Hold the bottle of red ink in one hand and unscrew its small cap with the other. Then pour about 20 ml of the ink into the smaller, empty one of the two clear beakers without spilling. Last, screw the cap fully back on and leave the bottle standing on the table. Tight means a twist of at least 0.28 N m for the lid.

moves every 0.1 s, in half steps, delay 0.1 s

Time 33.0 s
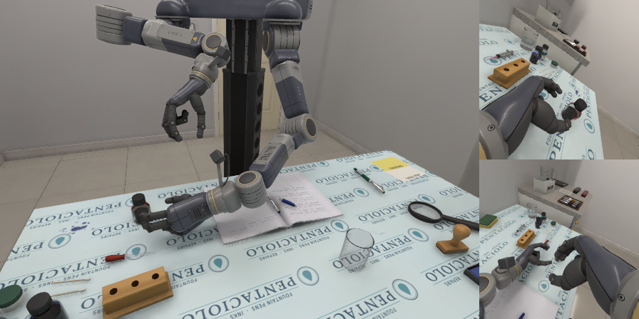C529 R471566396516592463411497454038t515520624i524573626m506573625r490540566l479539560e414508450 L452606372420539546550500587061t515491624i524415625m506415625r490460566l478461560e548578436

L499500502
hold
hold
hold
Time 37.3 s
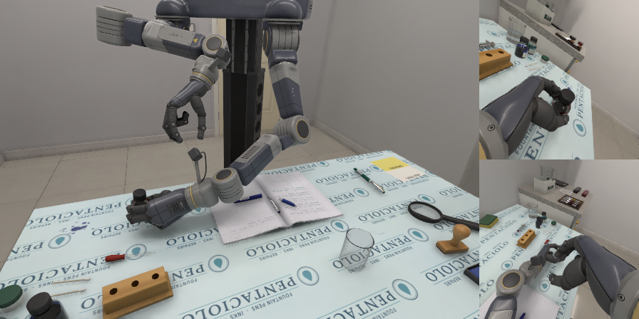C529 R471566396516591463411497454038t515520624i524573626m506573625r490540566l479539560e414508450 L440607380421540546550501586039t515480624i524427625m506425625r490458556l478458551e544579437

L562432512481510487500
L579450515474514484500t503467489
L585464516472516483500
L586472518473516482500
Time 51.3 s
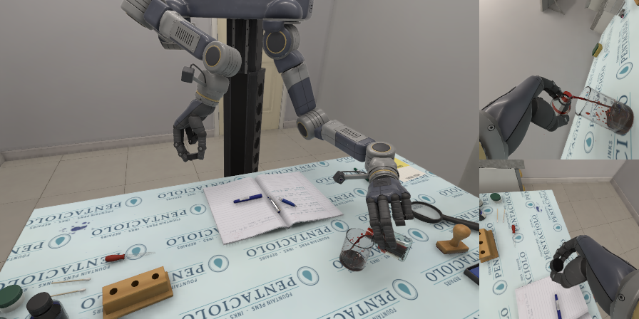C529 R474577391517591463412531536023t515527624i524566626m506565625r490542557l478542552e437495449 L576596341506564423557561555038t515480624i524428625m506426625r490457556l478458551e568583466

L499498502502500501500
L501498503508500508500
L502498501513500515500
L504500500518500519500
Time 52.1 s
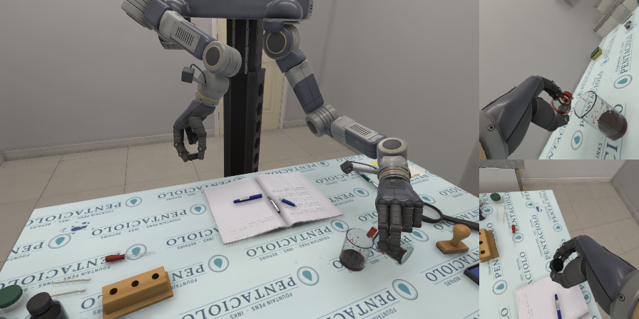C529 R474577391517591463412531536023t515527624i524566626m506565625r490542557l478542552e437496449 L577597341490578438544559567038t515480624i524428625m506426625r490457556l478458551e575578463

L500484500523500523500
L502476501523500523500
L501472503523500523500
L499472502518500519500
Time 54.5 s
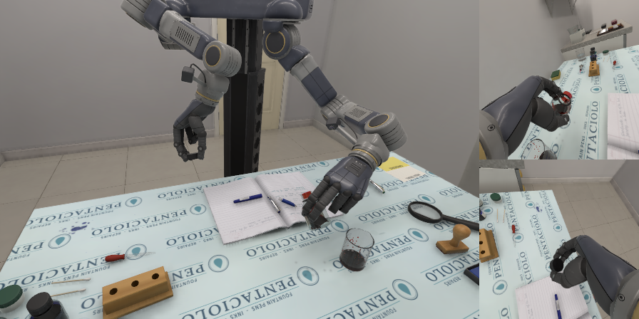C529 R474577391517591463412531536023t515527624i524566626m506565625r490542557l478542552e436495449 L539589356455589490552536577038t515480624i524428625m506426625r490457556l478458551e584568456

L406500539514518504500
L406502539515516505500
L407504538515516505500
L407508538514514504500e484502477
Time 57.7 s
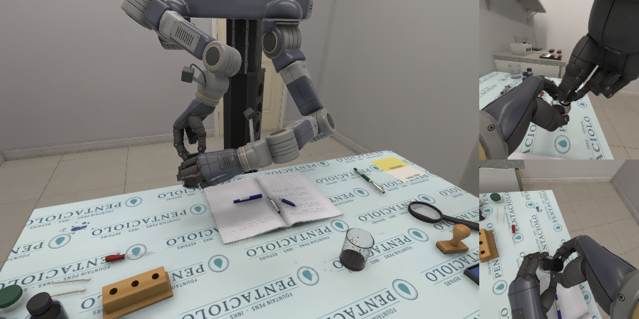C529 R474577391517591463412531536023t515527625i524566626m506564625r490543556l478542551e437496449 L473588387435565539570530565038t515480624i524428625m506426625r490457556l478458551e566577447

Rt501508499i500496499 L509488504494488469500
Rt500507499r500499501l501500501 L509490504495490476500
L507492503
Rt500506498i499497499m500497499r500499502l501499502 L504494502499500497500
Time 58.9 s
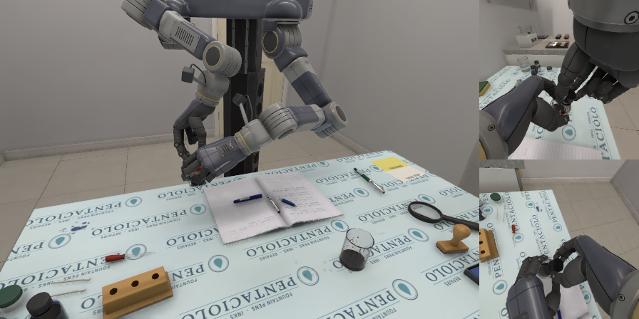C529 R474577391517591463412531536023t515527625i524565626m506564626r490542558l478541553e437495449 L475587387448580532569517570038t516480624i524427625m506426625r490457556l478458551e572571443

Rt501509498i499496499m500496498
Rt501506499i500497499m500498499l500500501 L500496504
Ri500498499r500500502
Rt501506499r500499503l501499502 L498494504
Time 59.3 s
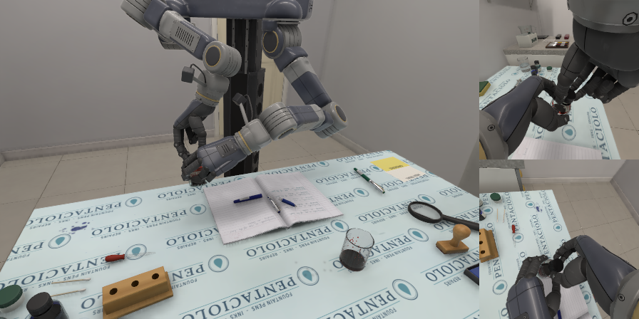C529 R474577391517591463412531536024t515526625i524565626m506564625r490543557l478542551e437495449 L475587387448580532569517570038t516480624i524427625m506426625r490457556l478458551e572571443

Rl501499502 L498494504
R497498501501508498500t501508499m500497499 L498494504
R499500502503520493500t501511497i499496499m500496498 L500494504
R499500502506536485500t502512497i499495499m500495498r500501498l500501498
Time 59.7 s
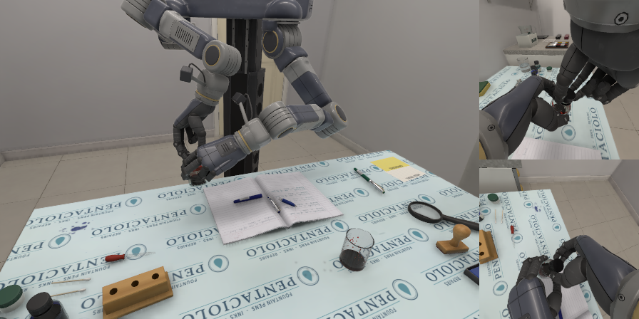C529 R474577391517591463414532540024t514526625i524565625m506564625r490542560l479540554e437496449 L475586387448580532569517570038t515480624i524427625m506426625r490457556l478458551e572571443

R497500501510556478500t502513497
R497502501513572471500t502515497i499494499m500494498r500501497 L498496504
R497502501515584465500t503517495i499493498m500493497l500500499 Lt502471491i499513497
R497500501516592463500
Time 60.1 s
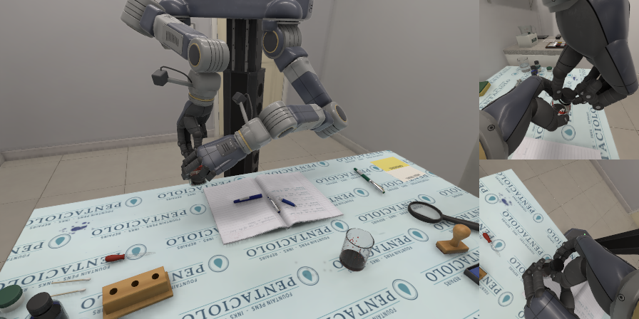C529 R474577391517591463448540576023t514527625i524565625m506564625r490543557l478541552e435501447 L475586387448580532569517570038t515479624i524427625m506426625r490457556l478458551e572571443

R497500501517594462500t503514496i499494498m500494498
R497502501515594461500t502513497 L499498502
R498502499515594461500t502515496i498492498m500492497l500501499
R497500501517594462500t502517496r499501499e420516517
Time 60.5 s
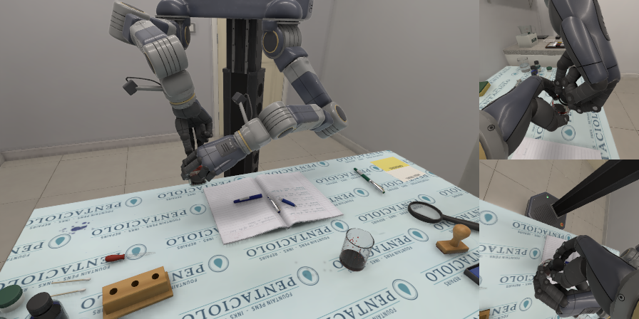C529 R474577391516591462522534591023t515527624i524566625m506565625r490543557l478541551e425507447 L475586387448580532569517570038t515480624i524427625m506425625r490457556l478458551e572571443

R497500501517594462500i498491498
R499500502517594462500t502517495
R499500502516596459500t502516496i499491498
R497500501515596461500t502514496i499492498m500493498
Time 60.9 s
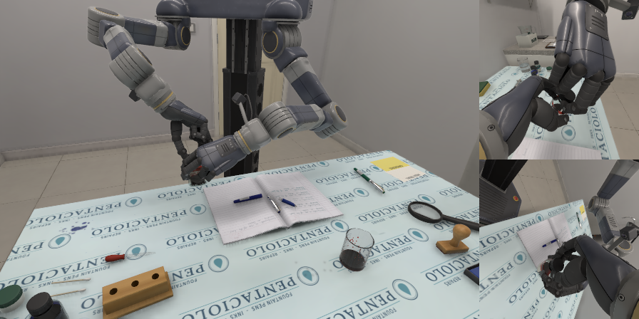C529 R474577390516592463584507554022t515528624i524566626m506565625r490543556l478542551e406510453 L475586387448580532569517570038t515480624i524427625m506425625r490457556l478458551e572571443

R497500503517594462500t502513496i499493498m500494498
R498502504517594462500t502522493i498488497m500489496r500499501l501499501
R499502502515594461500t504535485i497481493m499482492
R501500503515594461500t505541481i496478492m499479490
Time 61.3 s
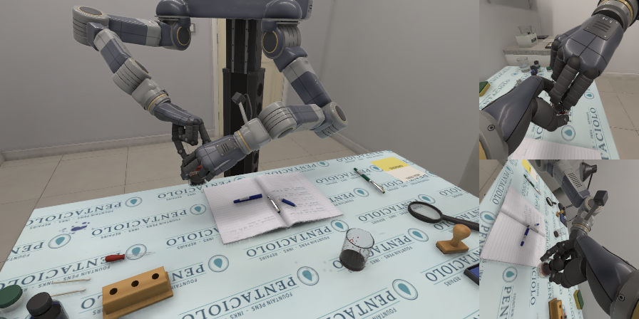C529 R473577390516592463596477485022t515528624i524566626m506565625r490543556l478542551e391509463 L475586387448580532569517570038t515480624i524427625m506425625r490457556l478458551e572571443

R501500503518594460500t506541480i496478492
R501500503517594462500r500501499e567420477
R499500502516592463500t505540481m501481491e576444472 L501498503
R497500501514592464500t503537483i498479492m501482492l500501499e550494472
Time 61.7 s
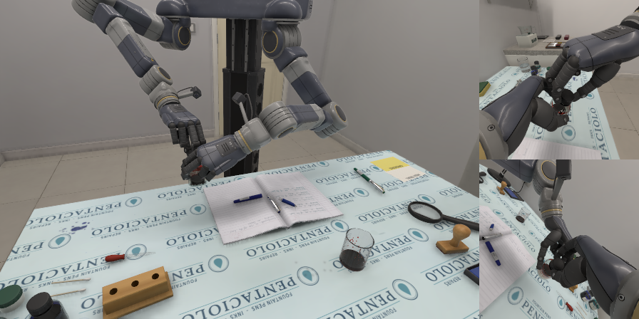C529 R474577391518592464552460424020t517529624i523566626m504563625r490543556l478541552e398493462 L475586387448580532569517570038t514480624i524428625m506425625r490457556l478458551e572571443

R497500501514594464500t502535485i498479493m501483493e515552472
R495502502518594464500t502533486i498481493m501485493
R497502503519594462500t501531487i497483494m501486493e541550466
R498502504518590464500t501529489i497485495m500486494
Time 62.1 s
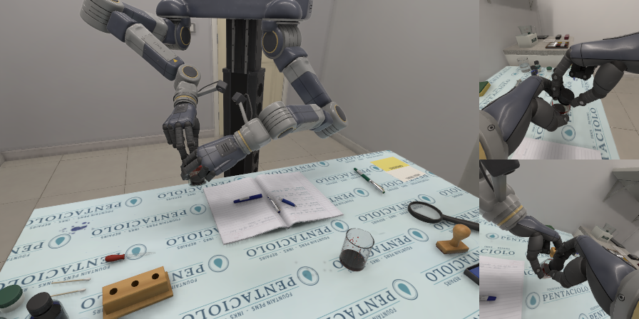C529 R473578391518591463478467408021t516528624i525565626m506564625r490543556l478542551e405499456 L475586387448580532569517570038t515479624i524427625m506425625r490457556l478458551e572571443

R501502503516584468500t502528490m500487494e547540473
R501500503513574471500
R499500502511562476500t506527490i497488496e538528484
R498500504511550481500t510527491i498490497 Lt504471491
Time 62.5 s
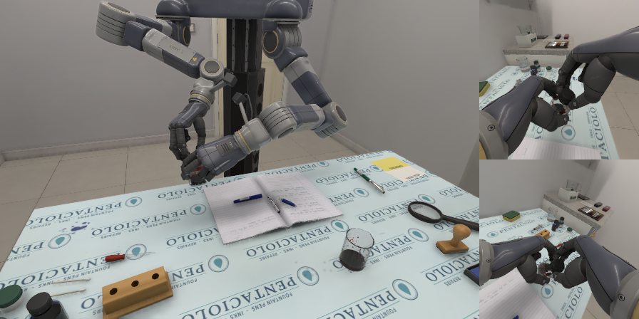C529 R474578391517591463424488436021t508528624i525563625m507565625r490543556l478542551e415507450 L475586387449580532570517570038t515479624i524427625m506425625r490457556l478458551e572571443

R498500504509540484500t514527491m498485494
R501500503506530487500t516528491m498484494
R501500503504522491500e515508496
R498500504503516493500t519527491i497490497 Lt505472492m499517494
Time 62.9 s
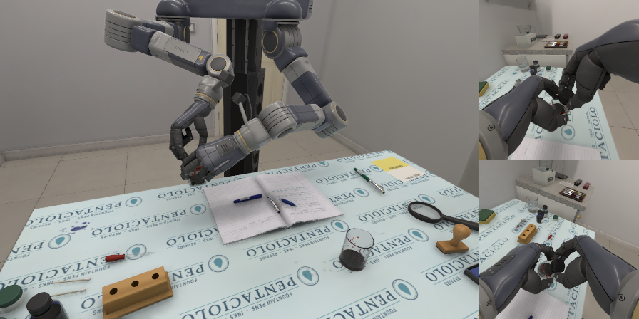C529 R474578391517591463409500459020t505529623i525562625m506565625r490543556l478542551e420511448 L475586388449580532570517569038t514479624i525427626m507425626r490457556l478458551e572571443

hold
R498500504t521525491i497491497m499485493
Rt521524492m499486494
Lt507473492
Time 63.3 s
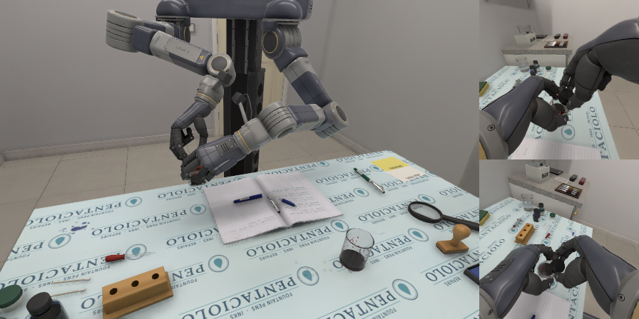C529 R473578391517591463407502463019t505529623i525562625m506565625r490543556l478542551e421511448 L475586388449580533570517569038t514479624i525427626m506425626r490457556l478458551e572571442

Rt520523492
Ri496491497
Lt507470491i498514496m499519493
Rt521524492
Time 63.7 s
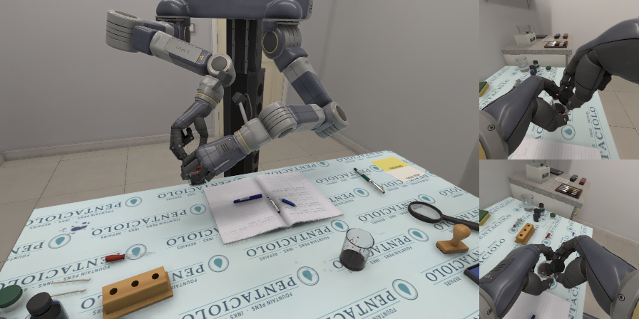C529 R474578391517591463407502463020t506529623i525562625m506565625r490543556l478542551e421511448 L475586388449580533570517569038t514479624i525427626m506425626r490457556l478458551e572570442

Rt521527491i497490497m499485494 Lt508469490i497515496
Rt515518495i498493498m499490496
Rt504504499i500498499m500497499 Lt508468490
Rt500499500i500501500m500501500 Li498516496m499520493
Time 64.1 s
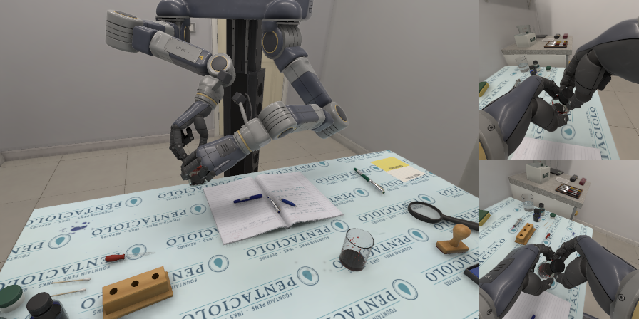C529 R473578391517591463407502463020t505529623i525562625m506565625r490543556l478542551e421511448 L475586388449580533571517569038t514479624i524427625m506425626r490457556l478458551e572570442

Rt501497500i500503500m500502500
Rt502496501i499504500m500503500
Rt504493501i499506500m500504500r500499501l500499501 Lt504468490i498514497m500516495
R500500504500502500500t506495501i499507500m500505499r500498503l500498503 Lt501469490m500514495
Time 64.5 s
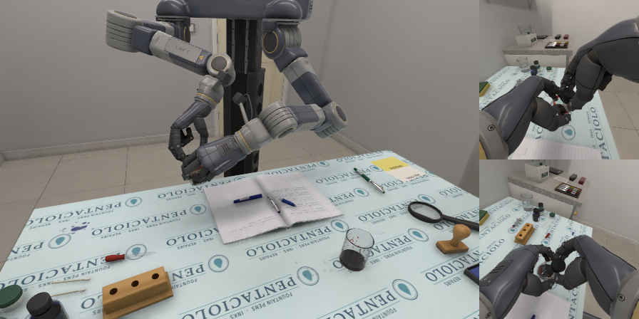C529 R473578391517591463407503463027t505525623i525566625m507569626r490543556l478542551e421511448 L475586387449580532570517570038t519480624i524427625m505427625r490457556l478458551e572571443

Rt507497501i499507501l501497504 Lt500470491i499513497
Rt507500501i499503501m500501500r500499506l501498506
Ri499500500m500499500r500499505 Lt499471491
R498492504t503494500i500505500m500505500 Lt498471491m501513495
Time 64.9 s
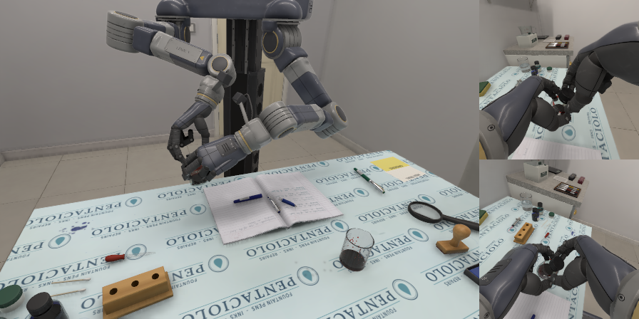C529 R473578391517591463407503464036t513522624i524573626m507573625r490541561l478539556e421512448 L475586387448580532569517570038t520480624i524427625m505427625r490457556l478458551e572571443

R496480509t501490500i500509500m500509500r500500502l500500502
R491466516t501491500r500500502 L497502501
R481456522r500500502l501500502e476470509 L495518496502498501500m500515495
R472452529r500500502 L483530490507496503500
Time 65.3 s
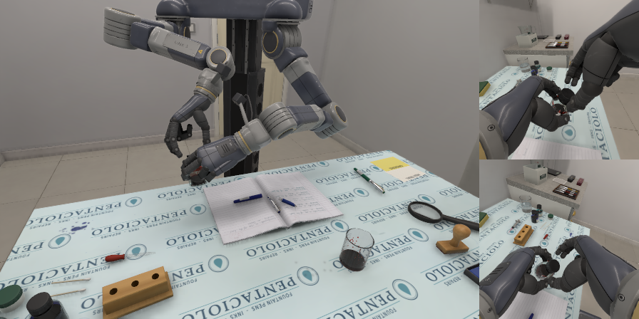C529 R472573393517591463407503464053t515513625i523581626m507581625r490541564l478539559e419510448 L475587387448579532569517570038t517480624i524427625m506426625r490457556l478458551e572571443

R461456533 L453530488514492508500
R454464534 L425526487521488512500e458508471
R451468533e452474525 L412526487525486513500e453506468
R454472530e456474526 L409524488524484515500e447508472
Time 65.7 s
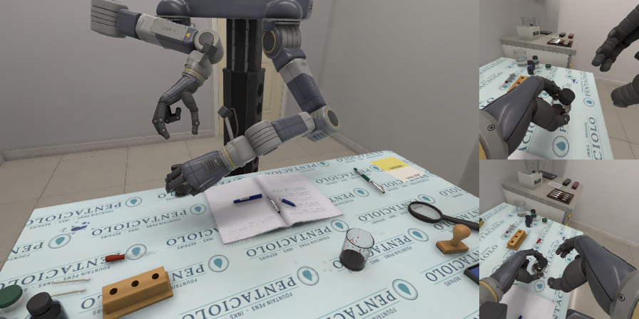C529 R463564400517591463407503464054t515512625i523581626m507581625r490541566l479539560e410503452 L463594384441571538563512577038t516480624i524427625m506426625r490457556l478458551e566573440

R465476526 L411526489524484515500e442508477
R477484518 L417532490522484514500e441508480
R489492510 L433542492519486513500
L454552495514490508500
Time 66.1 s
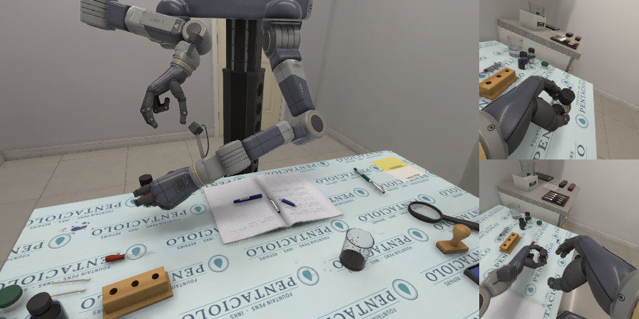C529 R456560404517591463407503464054t515512625i523581626m507581625r490541566l479539560e402499457 L443600381429556542553504584038t516480624i524427625m506426625r490457556l478458551e553575434

L477552498
L491546500502498501500
L497534501
L501522503
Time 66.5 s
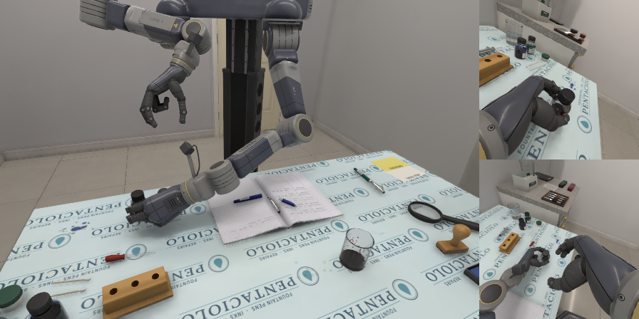C529 R456560404517591463407503464054t515512625i523581626m507581625r490541566l479539560e402498458 L438612380426552543551501586038t516480624i524427625m506426625r490457556l478458551e545577435

hold
Lt500471491
hold
hold
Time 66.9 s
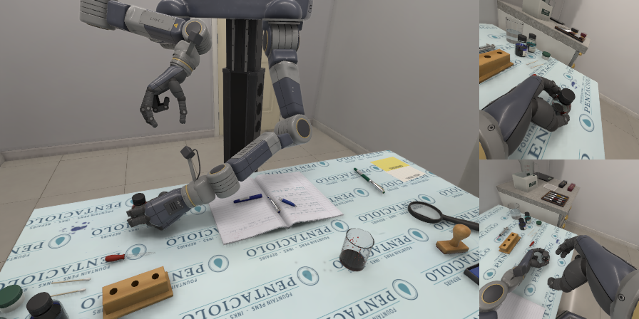C529 R456560405517591463407503464054t515512625i523581626m507581625r490541566l479539560e402498457 L439613380426552543551501586038t516480624i524427625m506426625r490457556l478458551e544578436

L499500502
hold
L499502502500500500500t500476494i499510498m500512497
Lt500491498i499504499m500505499
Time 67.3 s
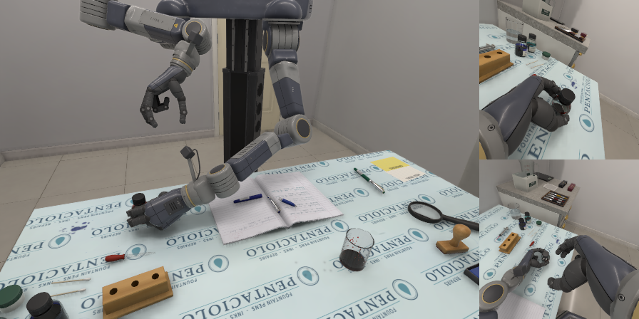C529 R456560404517591463407503464054t515512625i523581626m507581625r490541566l479539560e402499457 L438613380426552543550501586038t516480624i524428625m506426625r490457556l478458551e544578436

Lt500501500i500499500m500499500
Lt500502500i500498500m500498500
L500500504t500503500i500497500m500497500
Lt500503500i500496500m500496500
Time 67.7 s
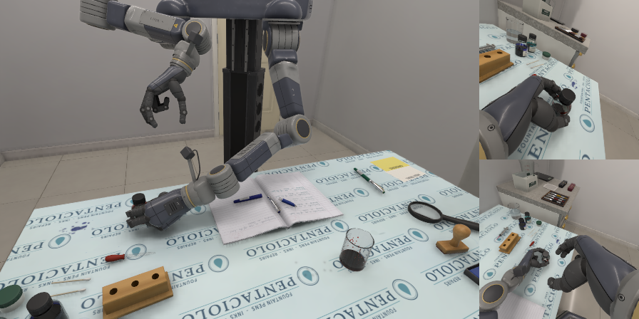C529 R456560404517591463407503464054t515512625i523581626m507581625r490541566l479539560e402499457 L438614380426552543550501586043t516482624i525426625m507424625r490457556l478458551e544578436

Lt499507500i499493500m500493500r500501502l500501501
Lt499505500i499495500m500496500r500502506l501502505
Lt499503500m500499500r500501504l500502504
Lr501503504l501502504
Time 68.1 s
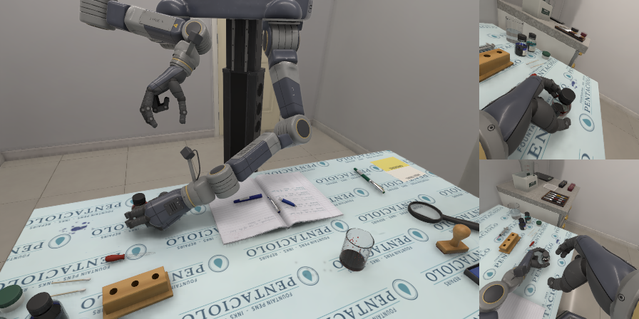C529 R456560404517591463407503464054t515512625i523581626m507581625r490541566l479539560e402498457 L438614381426552543551501586055t515488624i524419625m507418625r490459559l478460554e544578436

L502496501t500503500i500497500m500498500r501502504l501501504
L511490494t500508500i500491500m500491500l501500504
L525480487t500508500r500500502
L539464480r499500502e526488490
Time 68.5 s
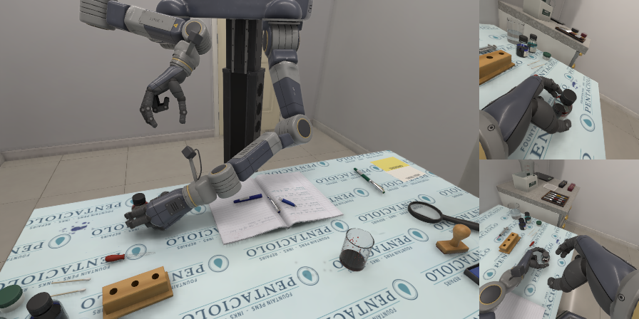C529 R456560404517591463407503464054t515512625i523581626m507581625r490541566l479539560e402498457 L440612379426552543551501586065t515493624i524413625m507413625r491461564l479461558e545578436

L548452475r499499501l500500501e532482486
L548442475r500499501e530480487
L539438480r500499501e528480486
L529442484
